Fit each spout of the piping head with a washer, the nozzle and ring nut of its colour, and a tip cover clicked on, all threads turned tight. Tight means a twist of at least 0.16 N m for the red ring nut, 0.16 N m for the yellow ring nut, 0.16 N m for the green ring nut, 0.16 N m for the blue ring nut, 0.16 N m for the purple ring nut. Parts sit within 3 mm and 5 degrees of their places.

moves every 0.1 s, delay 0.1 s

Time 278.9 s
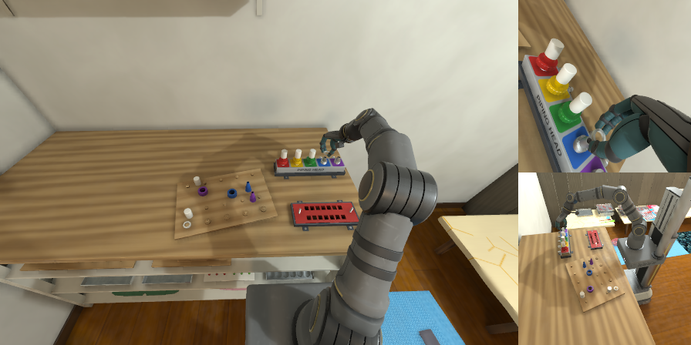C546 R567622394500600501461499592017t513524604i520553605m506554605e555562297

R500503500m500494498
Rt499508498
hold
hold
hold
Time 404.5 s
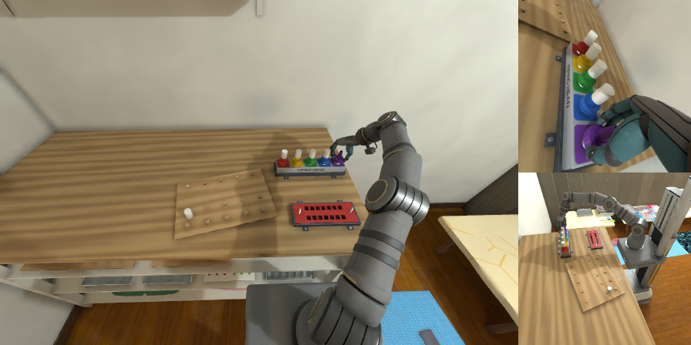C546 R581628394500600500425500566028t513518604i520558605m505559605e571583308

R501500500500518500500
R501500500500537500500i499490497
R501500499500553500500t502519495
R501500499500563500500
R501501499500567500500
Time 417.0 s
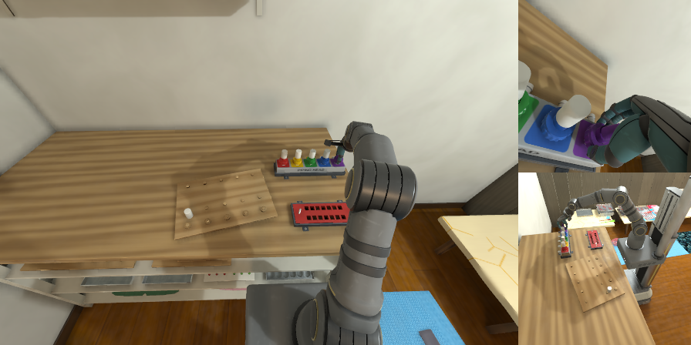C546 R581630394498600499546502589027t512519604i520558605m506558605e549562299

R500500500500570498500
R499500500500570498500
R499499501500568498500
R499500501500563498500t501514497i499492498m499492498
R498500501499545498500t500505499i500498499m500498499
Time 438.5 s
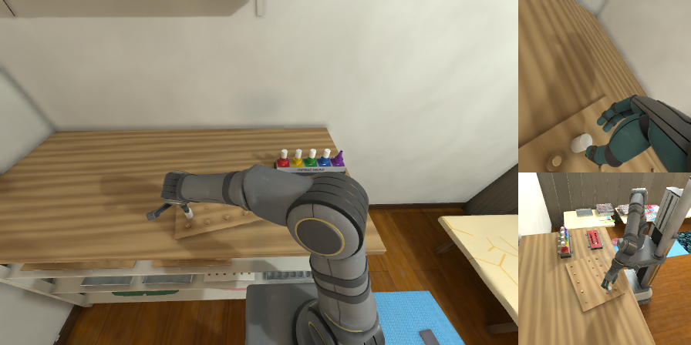C546 R441629337500600500453500588031t512517604i520561605m505561605e522554283

R501522499
R501517500
R501510500501499500500
R501505500
hold
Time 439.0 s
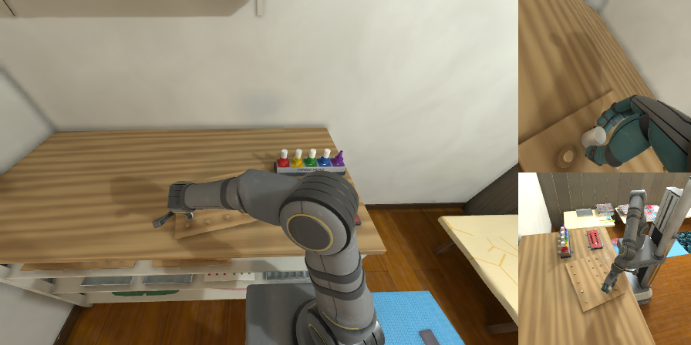C546 R442637337500600500453500588031t512517604i520561605m505561605e520556285

R501500500500500500500t500503500i500497500m500498500
Rt500505500i500494500m500496500
Rm500496500
Rt500505500i500494500m500495500
Rt500504500i500494500m500496500
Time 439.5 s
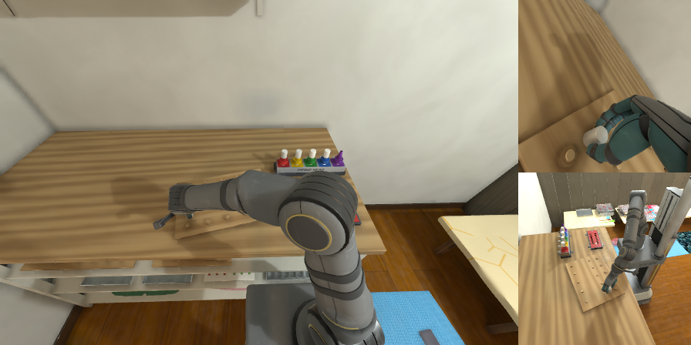C546 R442637337500600500452500588024t513521604i520557606m505558605e520556285

Rt500504500i500494500m500496500
Rt500499500i500499500m500495500
hold
hold
Rt501510498i499494499m500498499
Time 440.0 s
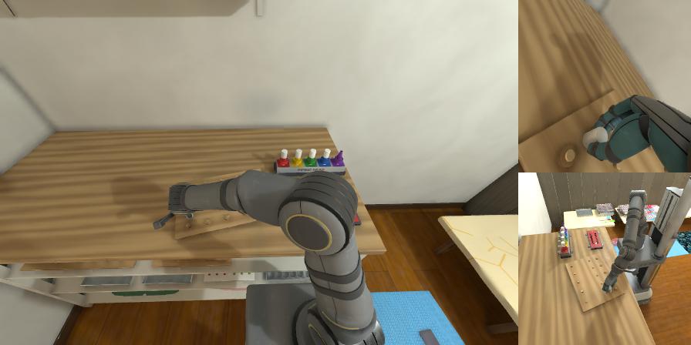C546 R442637337500600500452500588018t512521605i520553606m505552605e520556285

Rt502517496i499491498m500496498
Rt501513497i499493498m500498498
Rt501512497i499493498m500496498
Rt501514496i498491497m499495498
Rt502515496
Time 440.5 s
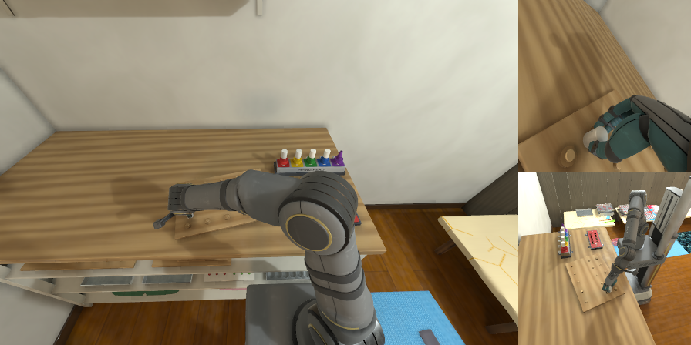C546 R442637337500600500452500588015t512524604i520552606m506552605e520556285

Rm500494498
Rt503515495
Rt503516495i498490496m500494497
hold
R502499501m499493497
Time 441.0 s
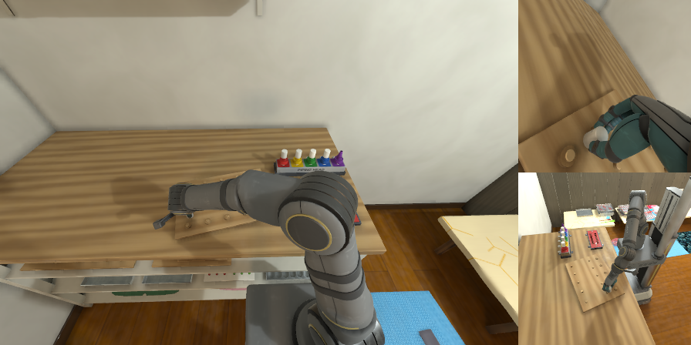C546 R442637337500600500452500588015t512524604i520552606m506552605e520556285

R505495503t502517494
R511490505
R523487509500501500500t502518494i499489496
R535486514
R549486520500502501500m500493497
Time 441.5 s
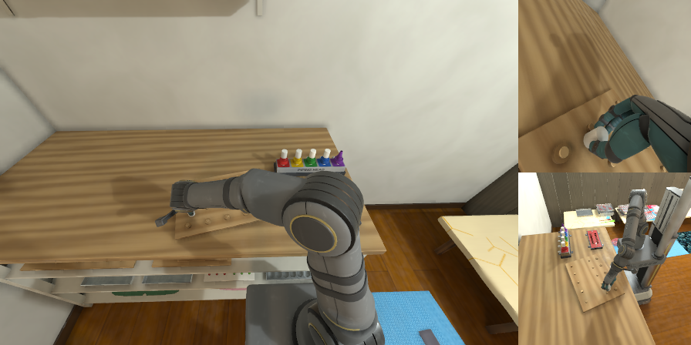C546 R444635338500600500452500588014t512525604i520552605m505552605e522555284

R559486524500503501500t503518494i497489496
R565486527t503519494m500492497
R568486528500503500500
R569486529500503500500t504520493i498488496
R569486529500503500500
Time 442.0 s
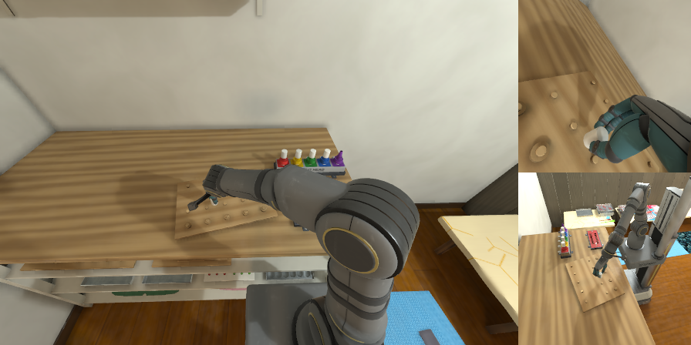C546 R465630347499600500455499589014t511525604i520551605m505552605e531550276

R569486529500503500500
R569485529500503500500
R569486529500503500500
R569486528
R568486528500502500500
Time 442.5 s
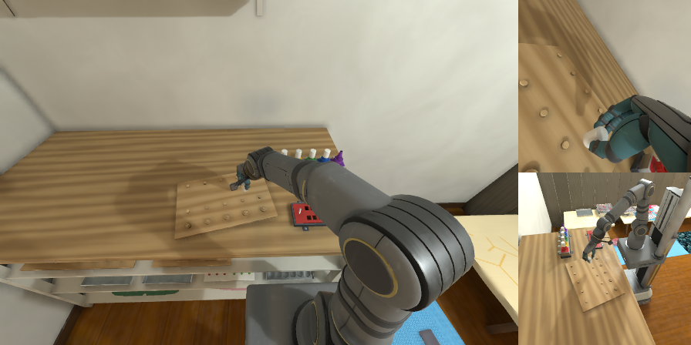C546 R491625358499600500459499591014t512525604i521551606m505552605e536549269

R569486528500502500500
R569485529500503500500
R569486529501503500500
R569486529501503500500
R569486529500503500500
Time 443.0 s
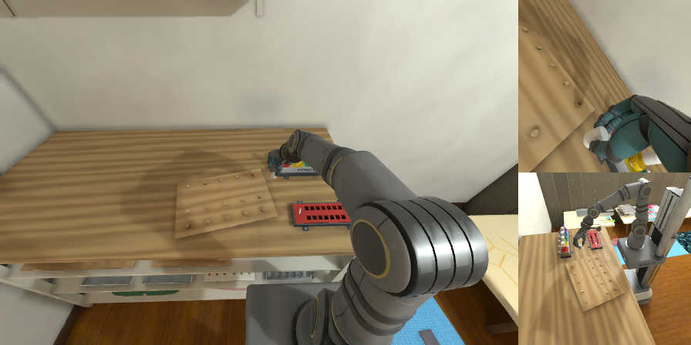C546 R517619368499600500462499592014t512525604i521551606m505552605e539549271

R569486528500503500500
R569486528500503500500e524508523
R569486528
R570486529501503500500
R569486529501503500500
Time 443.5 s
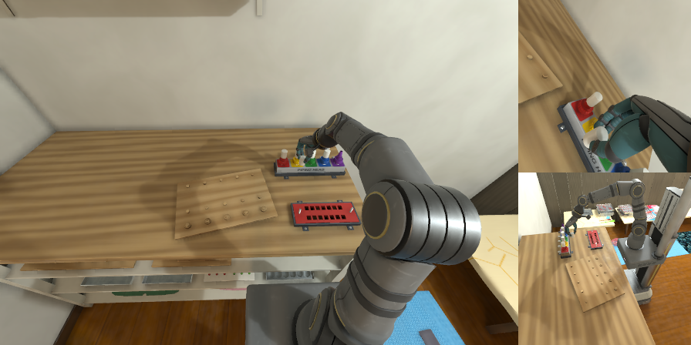C546 R543614379499600500465499594014t512525604i521551606m505552605e546551279

R569487528500503500500
R568487528500503500500
R566489527500503500500
R558495524501503500500
R548502519
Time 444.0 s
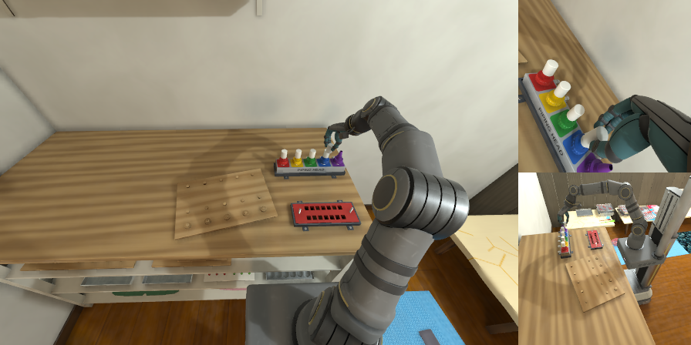C546 R569609390498600501469499595014t512525604i521551606m505552605e557559291

R532509513501502500500
R518513507i497487495m500492496
R508512503
hold
hold
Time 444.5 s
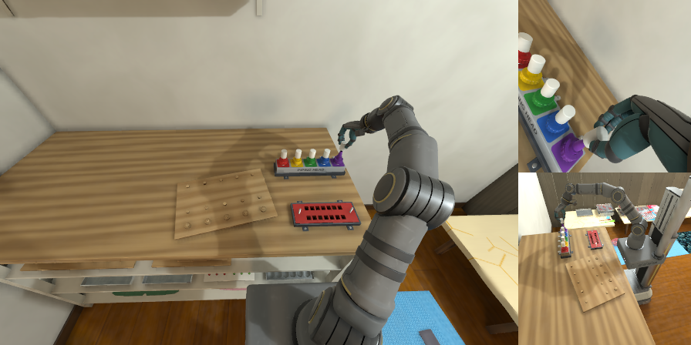C546 R581612395498600501471498596014t512525604i521551606m505552605e563566297

hold
hold
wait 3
R499500500
Rt505519493
hold
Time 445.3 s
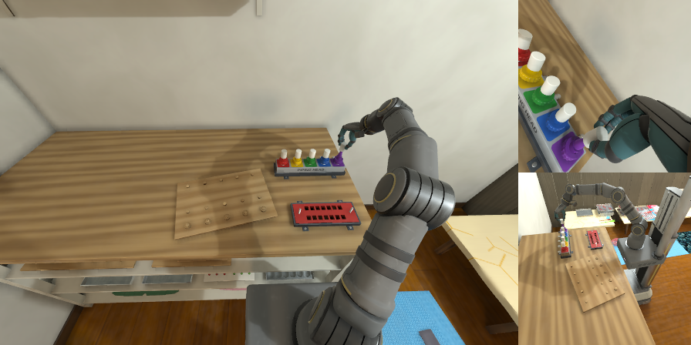C546 R582613395498600501471498596014t512525604i521551606m506552605e564566297

R499500500
hold
hold
hold
R500502500t502520493
R501506500
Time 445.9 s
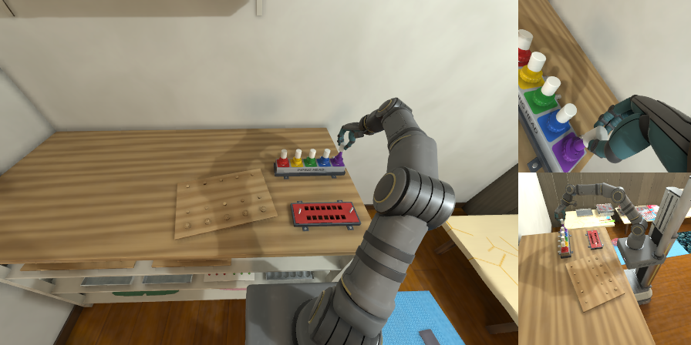C546 R581613395498600501471498596014t514524604i521551606m506551604e563566297

R501511499
R501514500
R501515500
R500514500
R500512500
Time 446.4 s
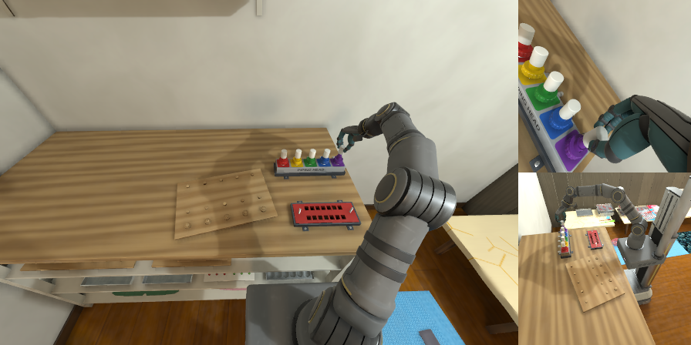C546 R581617395498600501471498596014t513525604i521551606m506551604e564566297

R500509500
hold
hold
hold
hold
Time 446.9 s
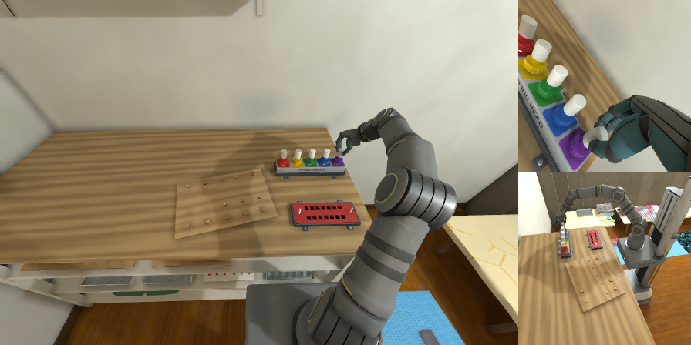C546 R581620395498600501471498596014t513525604i521551606m506551604e564566297

Rt501515496i498490497m500495498
Rt500505499i499497499m500498499
R500499500t500499500i500501500m500501500
R500497500t501499500i500502500m500501500
R500492500499500499500t501499500i500502500m500502500
R500487500499500498500t500498500i500502500m500502500
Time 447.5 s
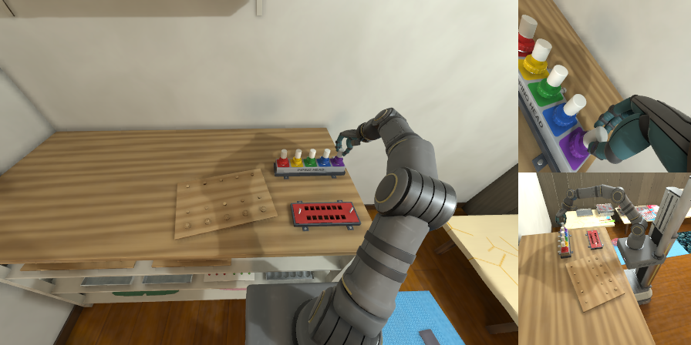C546 R581620395498600501471498596018t513522605i521553606m506553605e564566297

R500485499t500495500i500507500m500506500
R499485498t500495500i499507500m500507501
R500489499t500497500
R500493499m500503500
hold
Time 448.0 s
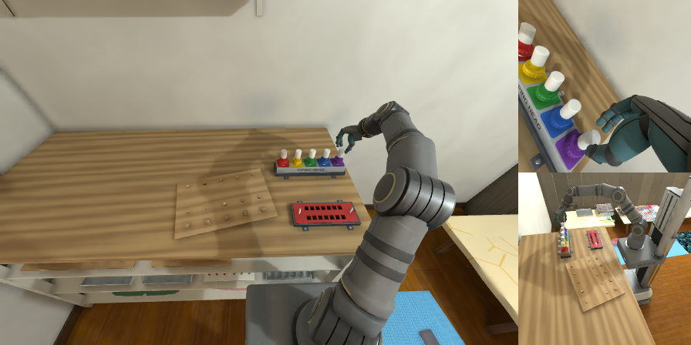C546 R581615394500600501471499596030t513518605i520561606m506560606e563565297

Rt500504500i500495500m500496500
Rt500506500i500493499m500495500
hold
Rt500505500i500494500m500495500
Rt500504500i500496500m500495500
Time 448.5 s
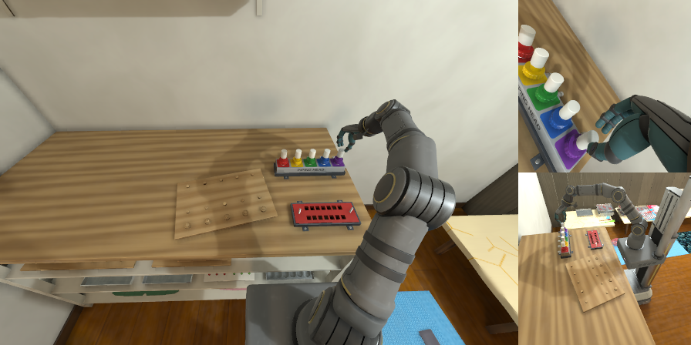C546 R581614394500600501471499596021t513522605i520555605m506556605e563565297

Rt500504500i500496500m500495500
Rt500504500i500494500m500495500
Rt500505500m500495500
Rt499505500
Rt500502499i500498499m500498499
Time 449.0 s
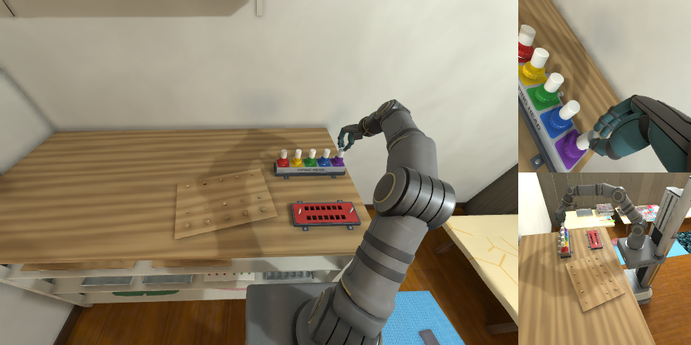C546 R581614394500600501471499596008t513528605i520548606m506549605e563565297

R500500500t500508497i499495498m499496498
R500503500t500501500i500500499m500499500
R500506500i500501501
R500509500m500501501
R500510500
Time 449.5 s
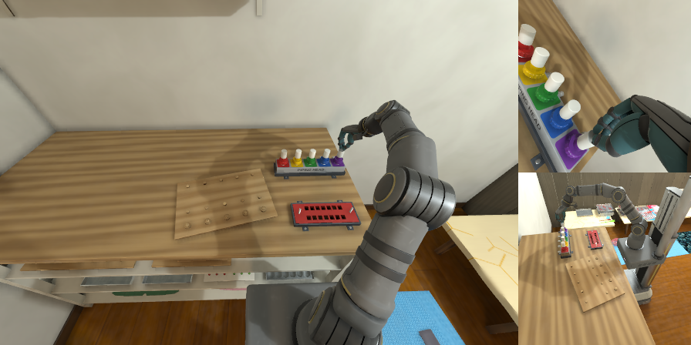C546 R581615394500600501471499596001t513533604i520545605m506546605e563565297

R500511500
R501514500499500500500
R501514500
R501514500i501502500
Rt500501500m500501501
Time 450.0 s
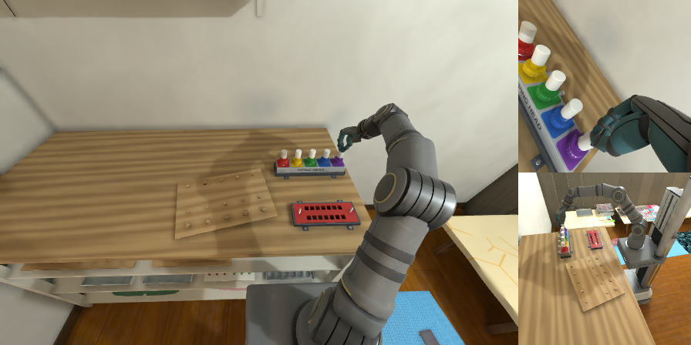C546 R581616395500600502471498596001t513531605i519545605m505546605e563565297

Ri501503501
Ri501503501m500502501
R501513500498500500500i501504501
R501512500t500499499i501507501m501505501
R501507500i501508502m501506502
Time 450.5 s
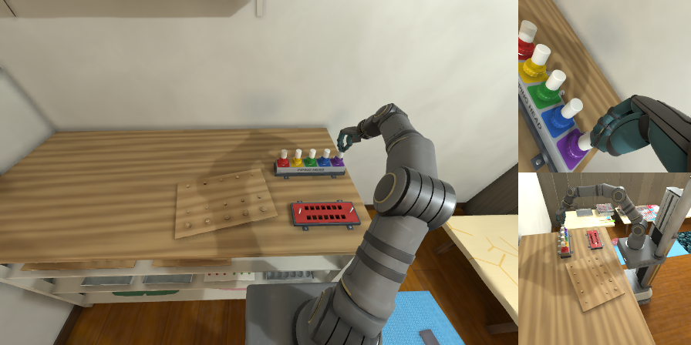C546 R581617395500600502471499596002t513531605i520546604m505546604e563565298

R501501501t500497500i501509502m501507502
R501495500t500495500i501510502m500508502
R500491500t500495501i500510502m500508502
R497488501t500491500i500515500m500514500
R492486501t500487500i499511499m500514499
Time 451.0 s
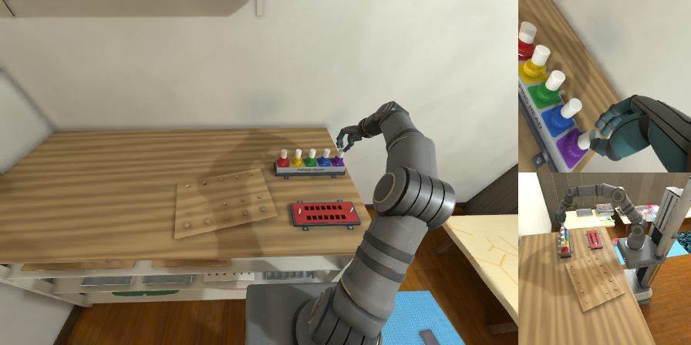C546 R581615394500600500471500596016t512527604i520556606m506555606e563565297

R483490500500499500500t500486500i500509499m500511499
R473494500500497500500
R467499500m500502500
R466502500500496500500
R473505500
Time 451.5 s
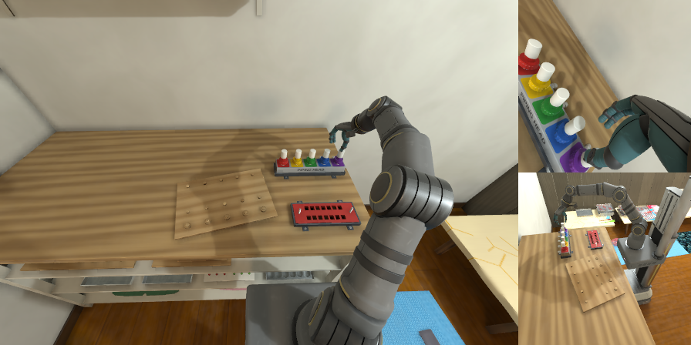C546 R573612394500600500469500595042t512512604i520567605m506568605e560563296

R481506500
R489505500500499500500
hold
hold
hold
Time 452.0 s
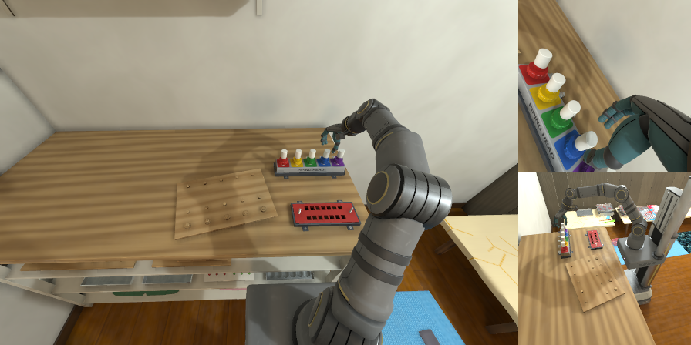C546 R567614394500600500467500594043t512512604i520567605m506568605e558562295

hold
R500507500
R500514500
R501524500
R501530500
R501533500
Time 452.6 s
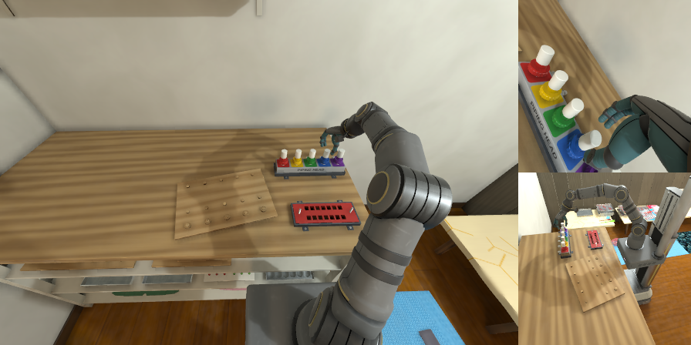C546 R567617394500600500467500594043t512512604i520567605m506568605e558562295

R500532500
R500526500
R500520500
R500513500
hold
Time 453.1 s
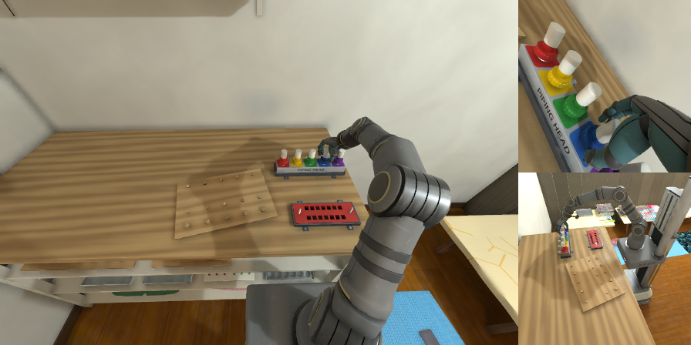C546 R567628394500600500467500594043t512512604i520567605m506568605e560564297

hold
Rt500504500i500497500m500497500
Rt500506500i500495500m500495500
hold
Rt500505500i500495500m500495500
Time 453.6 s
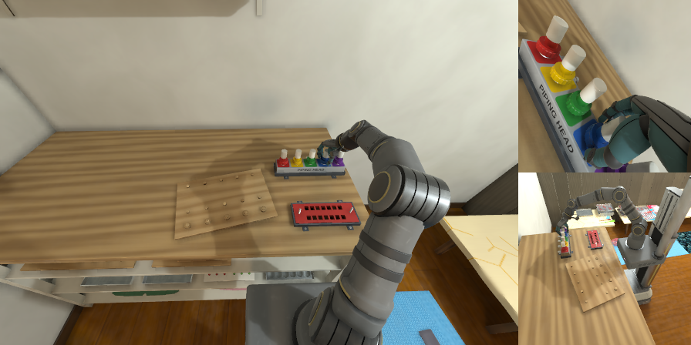C546 R567630394500600500467500594038t512515604i520565605m506565605e560564297

Rt500504500i500495500m500495500
Rt500499500i500495500m500495500
Ri500495500m499500500
Rt501505499i499499499m500498499
Rt501513497i499495499m500495498
Rt502519495i499493498m500491497
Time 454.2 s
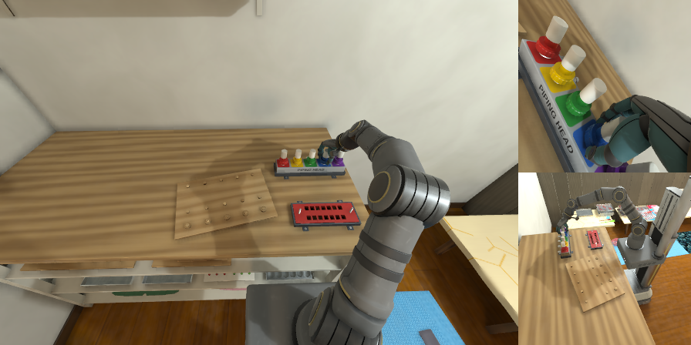C546 R567630394500600500467500594030t513517604i520559605m505560605e560564297

Rt501514497m500493498
Rt501514497
Rm499493498
Rt501515497
Rm499492498
Ri499492498
Rt501516496
hold
R501499500500504500500t501517495m500492497
R501499500500509500500
R501499501500513500500t501518495i499491498m500491497
R500499501500514500500
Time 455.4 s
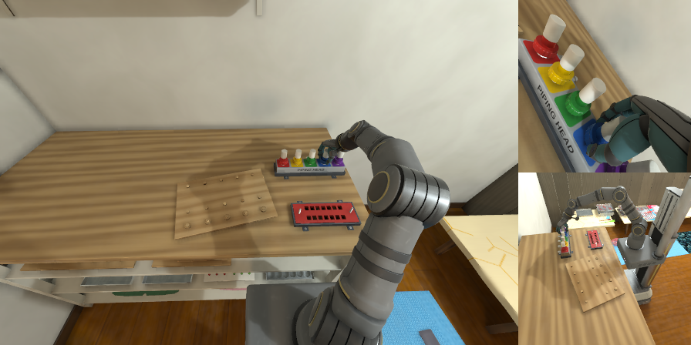C546 R567630394500600500471500596027t512519604i521558605m505560605e559563297

R501499501500515500500t502519495i498491498m500490497
R500499500500514500500
R501499500500512500500
R501499500500510500500t505519495
R501499500500508500500
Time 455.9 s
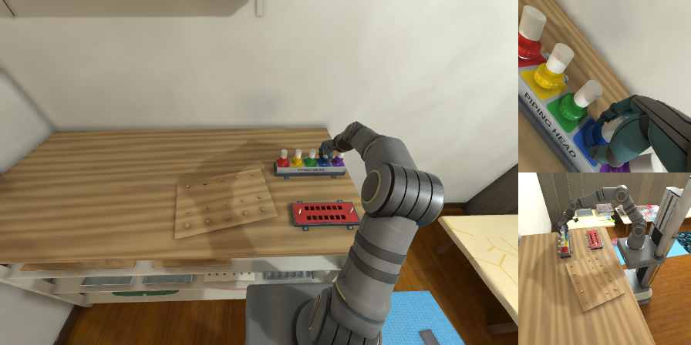C546 R567630394500600500489500599026t509520604i521557605m506560605e555561296

R502499500500506500500
R502499501500506500500t508519495
R502499501500506500500
R501500500500499500500
Rt510520495
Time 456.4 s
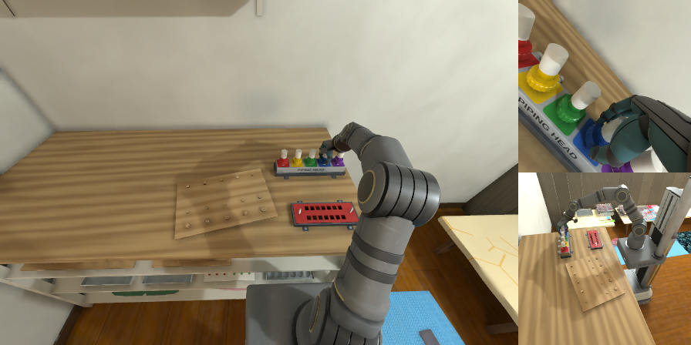C546 R567630394500600500496500600026t508520604i521557605m506559605e553561295

hold
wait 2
R500500500500500500500t506512497i498494498m499494498
R500499500t501502500i500499500m500499500
R500499500500499500500t500499500i500501500m500501500
R500498500t500499500i500502500m500501500
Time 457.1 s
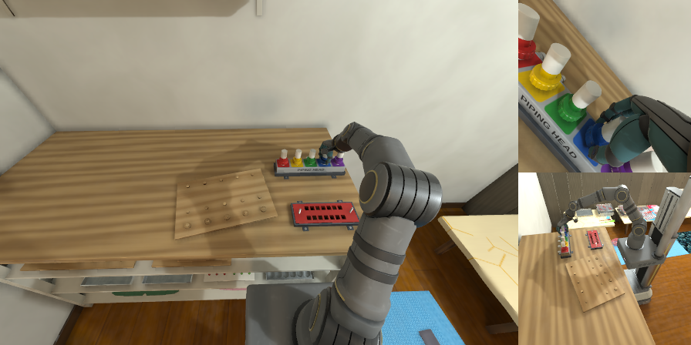C546 R567630394500600500492500600028t509519604i521558605m505560605e554561295

R501495500t500498500i500502500m500502500
R501490500t500498500i500502500m500502500
R501482500t501493500i499507500m500507500
R501475500t503495500i499506500m500505500
R500466500m500503500
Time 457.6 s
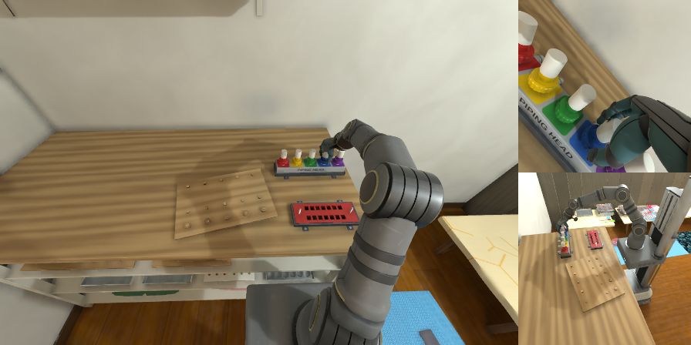C546 R567627394500600500491500600038t509514604i521564605m505565606e554560295

R500460500
R499461500t501494500i500506500m500505500
R498466498500499500500t501489500i500511500m500511500
R494478494500495500500t501484500i500516500m500516500
R490487490500489500500t501483499i500517499m500518500
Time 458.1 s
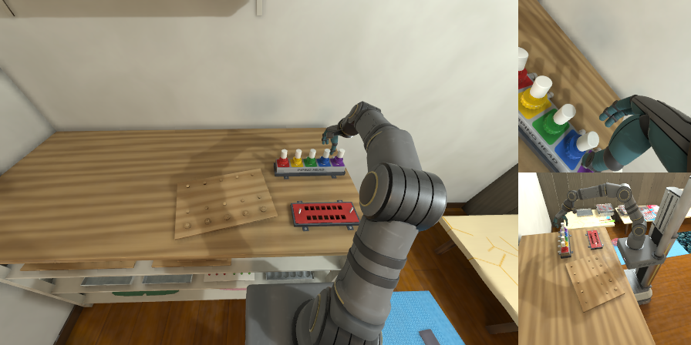C546 R567614394500600500491500600056t512505605i520574606m505574606e552559293

R486495486501483500500
R483500483501478500500t500493499
R481503481501475500500
R481504481501474500500
R481505481501474500500
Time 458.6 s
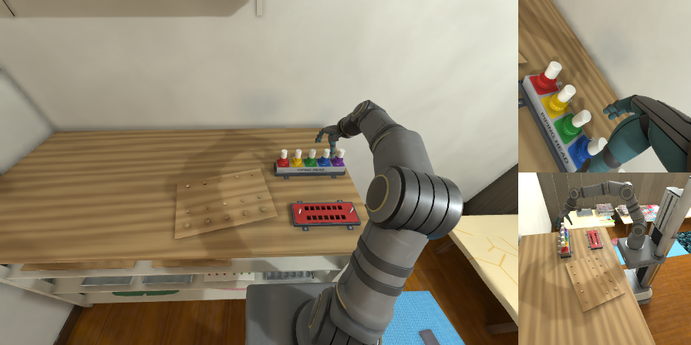C546 R561612388500600501468499595081t512490603i521588605m505589606e553557289

R481506481501474501500
R481507481501474501500
R481507481501474501500
R481507481501474500500
R481507482502474500500
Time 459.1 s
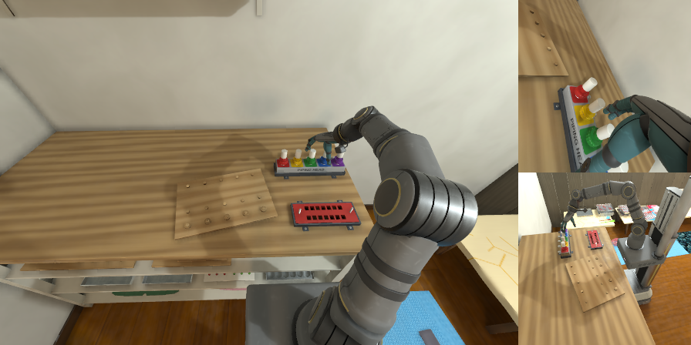C546 R554615381499600503438497578081t512490603i521588605m505589606e555556286

R481507482502473500500
R481507482501473500500
R481507481501473500500
R481507481501474500500
R481507481501474500500
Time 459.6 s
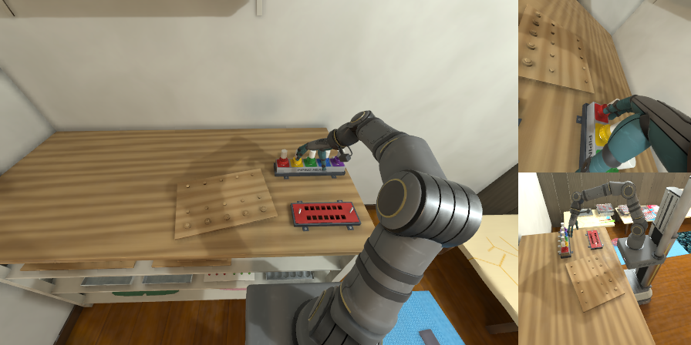C546 R546617374498600504414496551081t512490603i521588605m505589606e556556286

R481507481501474500500
R481507481501474500500
R482507481501474501500
R481507482501474501500
R481507482501474500500
